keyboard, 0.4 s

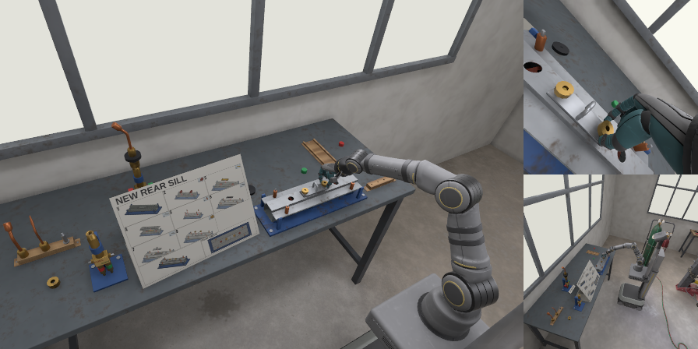R 299 862 914, 0 100 0, -46 0 89, 10, tips 8 24 105, 17 55 106, 6 38 59. Base. Camera 960, 4 67 74, 100 -7 0

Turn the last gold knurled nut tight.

> z4 thumb -1 -14 3 index -2 14 3
